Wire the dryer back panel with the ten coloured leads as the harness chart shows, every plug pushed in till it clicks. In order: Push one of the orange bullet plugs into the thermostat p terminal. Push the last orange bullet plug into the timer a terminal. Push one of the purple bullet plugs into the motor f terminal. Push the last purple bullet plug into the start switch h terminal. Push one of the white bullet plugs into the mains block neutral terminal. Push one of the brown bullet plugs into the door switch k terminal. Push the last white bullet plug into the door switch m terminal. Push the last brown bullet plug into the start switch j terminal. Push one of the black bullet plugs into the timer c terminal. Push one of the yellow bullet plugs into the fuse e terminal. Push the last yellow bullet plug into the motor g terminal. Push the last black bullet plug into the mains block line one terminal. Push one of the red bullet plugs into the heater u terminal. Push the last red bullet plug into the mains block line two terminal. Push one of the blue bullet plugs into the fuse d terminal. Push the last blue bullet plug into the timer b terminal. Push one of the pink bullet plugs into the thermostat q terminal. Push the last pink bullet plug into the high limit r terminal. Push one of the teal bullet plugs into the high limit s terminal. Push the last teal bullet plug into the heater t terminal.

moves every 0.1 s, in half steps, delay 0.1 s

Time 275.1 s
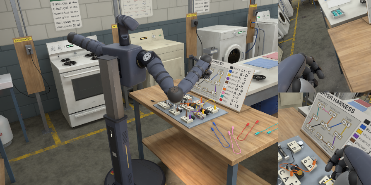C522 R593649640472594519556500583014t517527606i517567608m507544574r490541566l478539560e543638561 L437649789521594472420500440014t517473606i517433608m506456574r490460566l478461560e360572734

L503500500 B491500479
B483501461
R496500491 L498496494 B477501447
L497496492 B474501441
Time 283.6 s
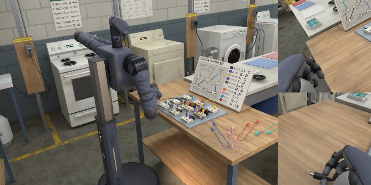C522 R514707715469591529568500573001t517535606i519556608m507545564r490542557l478541552e508685607 L461649779512594468406500465014t517473606i517433608m506456574r490460566l478461560e372572748

R522392472468492466500t502516491i503484490r499501499
R524408468466494463500t502519489i504483488
R522428469468494462500t503521487i505481486
R522450469468492462500t503523485i505479484r500501500
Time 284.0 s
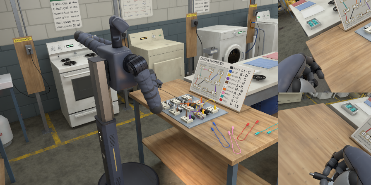C522 R518688709490599510566499575001t517535606i519556608m507545563r490542556l478541551e516682617 L461649779512594468406500465014t517473606i517433608m506456574r490460566l478461560e372572748

R524466468468492462500
R525480467469494461500i505479484
R524490468469494461500e510492517
R523498466469494461500e464516504
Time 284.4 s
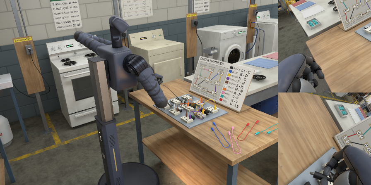C522 R526679700524596485561497579000t517535606i519556608m507545563r490543556l478541551e525676626 L461649779512594468406500465014t517473606i517433608m506456574r490460566l478461560e372572748

R521502468471494459500e451524493
R520506466472494458500e474514484
R523512466472494458500e498506477
R525526467472494458500t503521487i505480485e499508464
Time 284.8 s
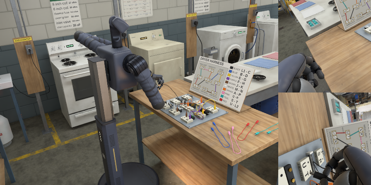C522 R531679693552579467556497583000t518535606i519556608m507545563r490543556l478541551e519680623 L461649779512594468406500465014t517473606i517433608m506456574r490460566l478461560e372572748

R525538467474494460500t502516490i504483488m500500499r500500499l500501499e486514453
R519558472477496465500t502512493i503487492m500501498r500501498e470518448
R510574480483496470500t501510494i502489493m500500499r500501499e461518449
R503572490489496478500t501511494i502488493e469512463
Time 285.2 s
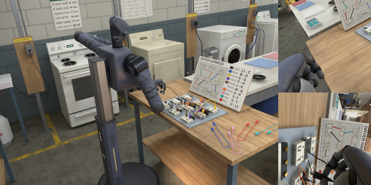C522 R537689686572554457553497585001t518535606i519556608m507546562r490544555l478542550e514683612 L461649779512594468406500465014t517473606i517433608m506456574r490460566l478461560e372572748

R500558497493498487500t501514492i502486490r500500501l500500501
R500534500t502511494i497489493
Rt503511494
Ri500490494m500500501
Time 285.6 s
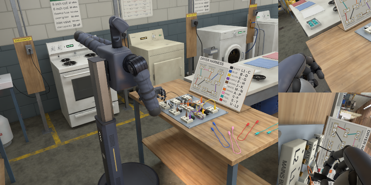C522 R538699685577546456551496586001t517534607i522555608m507545562r490544556l477542551e511684610 L461649779512594468406500465014t517473606i517433608m506456574r490460566l478461560e372572748

hold
hold
hold
hold
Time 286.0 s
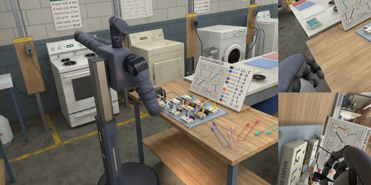C522 R537699685577546456551496586001t517534607i520555608m507545563r490544556l477542551e511684610 L461649779512594468406500465014t517473606i517433608m506456574r490460566l478461560e372572748

hold
R504508499500500497500
R509514499502500496500t503512493i501489493
R506518498
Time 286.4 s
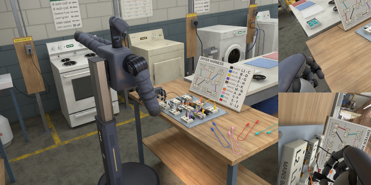C522 R538700685577545456551496586001t517534606i520555608m507545563r490544556l477542551e512684609 L461649779512594468406500465014t517473606i517433608m506456574r490460566l478461560e372572748

R504518499502500499500
hold
hold
hold
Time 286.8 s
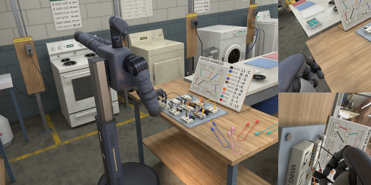C522 R539702685578545456551494586001t519534606i519555608m507545563r490544556l477542551e512684609 L461649779512594468406500465014t517473606i517433608m506456574r490460566l478461560e372572748

R499502498497498502500
R499502498494498505500
R498500501492500506500
R498500501492500506500
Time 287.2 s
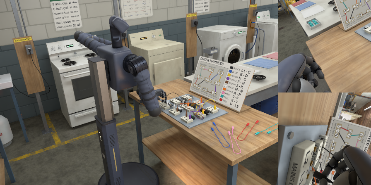C522 R539703685577546455551499586001t519534606i519555608m507545563r490544556l477542551e511684609 L461649779512594468406500465014t517473606i517433608m506456574r490460566l478461560e372572748

R498500501491500504500
R498500501492500506500
R498502501
R500504500
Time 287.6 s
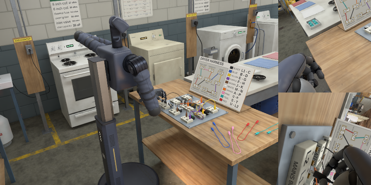C522 R538703685575546453551505586001t519534606i519555608m507545563r490544556l477542551e511684611 L461649779512594468406500465014t517473606i517433608m506456574r490460566l478461560e372572748

R499508498
R499508498
R500508500
R500508500t500512494
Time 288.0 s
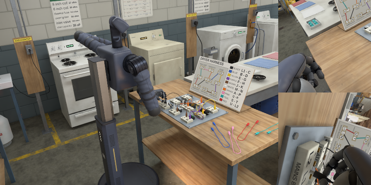C522 R538704685575546453551505586001t519534606i519555608m507545563r490544556l477542551e511684610 L461649779512594468406500465014t517473606i517433608m506456574r490460566l478461560e372572748

Rt501515493i503487491
Rt502517491i504484489
Rt502519489i504482487
Rt503521487i505480485
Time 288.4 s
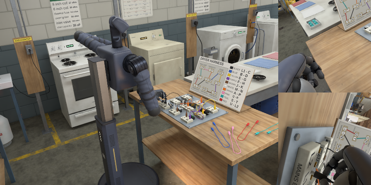C522 R538705685575546453551505586001t518535606i519555608m507545563r490544556l477542551e511684610 L461649779512594468406500465014t517473606i517433608m506456574r490460566l478461560e372572748

Rt504524484i506478482
R497504500
R494506499
R494506499
R493508500
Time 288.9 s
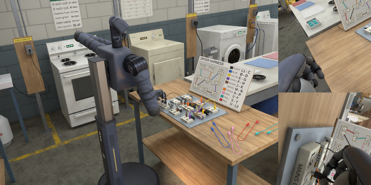C522 R538705685575546453551505586000t518535606i519556608m507545563r490544556l477542551e510684610 L461649779512594468406500465014t517473606i517433608m506456574r490460566l478461560e372572748

R493510500
R493510500
R494512499
R495512496
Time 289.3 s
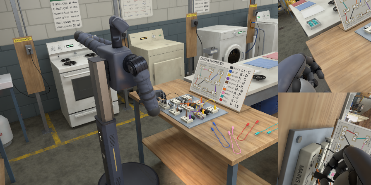C522 R538705686576546453551504586000t517535606i518556609m507545563r490544556l477542551e510684611 L461649779512594468406500465014t517473606i517433608m506456574r490460566l478461560e372572748

R495514496
R495518496
R495520496
R495516496
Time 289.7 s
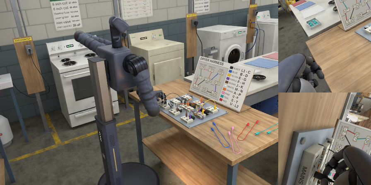C522 R537706685576546453551504586000t517535606i518556609m507545563r490544556l477542551e510685610 L461649779512594468406500465014t517473606i517433608m506456574r490460566l478461560e372572748

R495520496
R496522495
hold
hold
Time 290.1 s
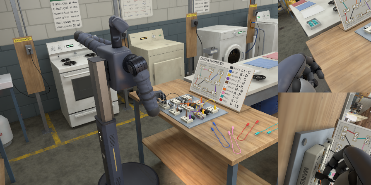C522 R537707685576546453551503586000t515536606i518556609m507545563r490544556l477542551e509685610 L461649779512594468406500465014t517473606i517433608m506456574r490460566l478461560e372572748

R499512498t504518489i504481487
R499506498t501507497i501493496
R499504498t500499500i500501500
R500502500497500500500t500498500i500502500
R502498499t501496501i500503500
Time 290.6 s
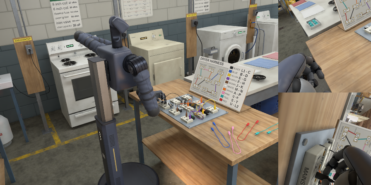C522 R537707686575546453551505586002t515535606i518558609m507545563r490544556l477542551e509685611 L461649779512594468406500465014t517473606i517433608m506456574r490460566l478461560e372572748

R502494499t500495500i499504500
R502494499t501490502i499511499m500499505r500498503l500499501
R502494499t501494501i499508499m500498507r500496504l501497504
Rt502498500m500498507r500498504l501498506
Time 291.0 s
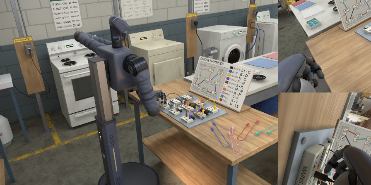C522 R537706685576545453551505586015t516526607i517567608m507544567r490541558l478541552e509685611 L461648779512594468406500465014t517473606i517433608m506456574r490460566l478461560e372572748

Ri500500499m499500506r500499503l501499503
Rm499500505l500500502
Rr500501504l500500502
R498498501r500501504e507498503
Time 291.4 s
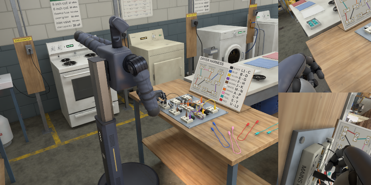C522 R537706685576545453551505586013t517527606i517567607m506543574r490541562l478540557e509685611 L461649779512594468406500465014t517473606i517433608m506456574r490460566l478461560e372572748

R490478507
R486456508501502502500r500500502l501500501
R499432496506510508500r500499501l501500501e485502513
R525420477509520513500e480504507
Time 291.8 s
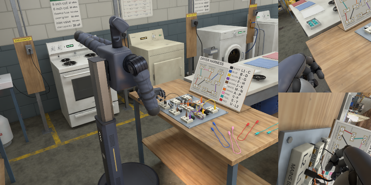C522 R536697686573548451553505584013t517527606i517567607m506543574r490541565l479540558e509685613 L461649780512594468406500465014t517473606i517433608m506456574r490460566l478461560e372572748

R555434453513528518500r500499501l500499501
R579452435518532522500
R590462430520534520500
R592466429521534519500
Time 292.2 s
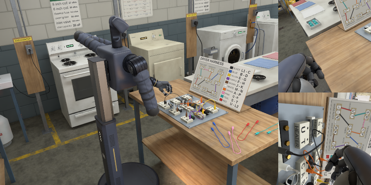C522 R548686675555563445568505573013t517527606i517567607m506543574r490540566l478539559e509685612 L461649779512594468406500465014t517473606i517433608m506456574r490460566l478461560e372572748

R591470427523534518500
R589476426524534517500e528494480
R589484426525536514500e526492478
R593490423527536513500e522492482
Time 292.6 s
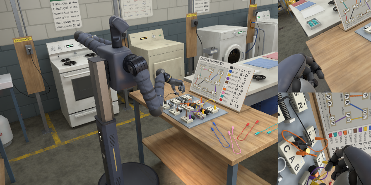C522 R569681657527580447586504550013t517527606i517567607m506543574r490540566l478539559e516683607 L461649779512594468406500465014t517473606i517433608m506456574r490460566l478461560e372572748

R593496423528536512500
R591498422529536509500
R590496420529534506500
R589496421529534506500
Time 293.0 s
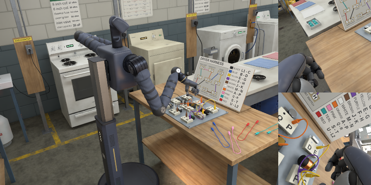C522 R589681641507592462596504527013t517527606i517567607m506543574r490540566l478539559e520681604 L461649779512594468406500465014t517473606i517433608m506456574r490460566l478461560e372572748

R589498421530536503500
R590500420530536501500
R590500420530534498500
R589502421529534496500
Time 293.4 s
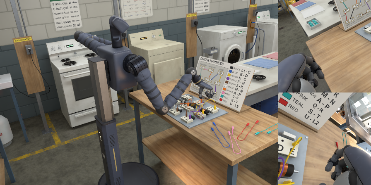C522 R608681624497599484600503501013t517527606i517567607m506543574r490540566l478539559e527678604 L461649779512594468406500465014t517473606i517433608m506456574r490460566l478461560e372572748

R586508421529536496500
R584514422530534493500e535480480
R584522422527534490500e530480473
R584530422527534490500
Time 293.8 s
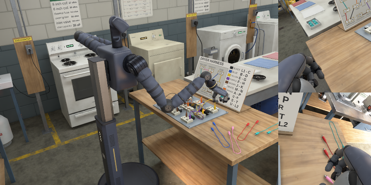C522 R627684608500600507597502475013t517527606i517567607m506543574r490540566l478539559e534674601 L461649779512594468406500465014t517473606i517433608m506456574r490460566l478461560e372572748

R581536424526534488500
R581538427524534485500
R580540430524534482500
R575546433524534482500
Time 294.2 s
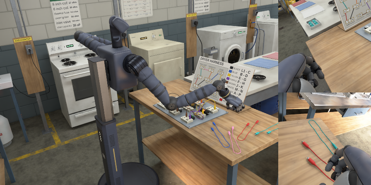C522 R646692592513596527588502452013t517527606i517567607m506543574r490540566l478539559e541669599 L461649779512594468406500465014t517473606i517433608m506456574r490460566l478461560e372572748

R560560454522532482500
R544572478517530483500
R525570497512524486500
R511554509507516490500
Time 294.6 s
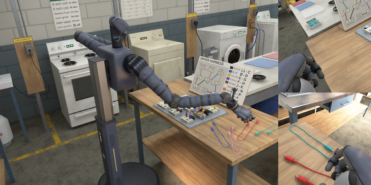C522 R657705586530588536576501434013t517527606i517567607m506543574r490540566l478539559e544666600 L461649779512594468406500465014t517473606i517433608m506456574r490460566l478461560e372572748

R503532510503508493500
hold
hold
R500500500
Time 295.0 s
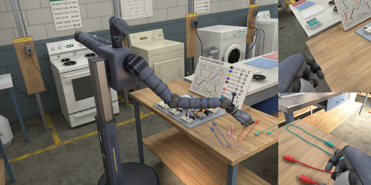C522 R657709587534587536573500432013t517527606i517567607m506543574r490540566l478539559e544667602 L461649779512594468406500465014t517473606i517433608m506456574r490460566l478461560e372572748

R502504503
R516518516502500499500
R529534531503498498500
R529546531
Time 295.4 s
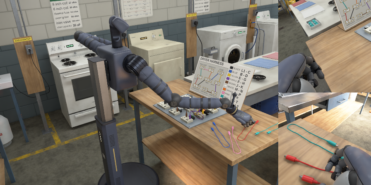C522 R661713591534586538574500432013t517527606i517567607m506543574r490540566l478539559e547664603 L461649779512594468406500465014t517473606i517433608m506456574r490460566l478461560e372572748

R524550522502498499500
R514532512
hold
hold
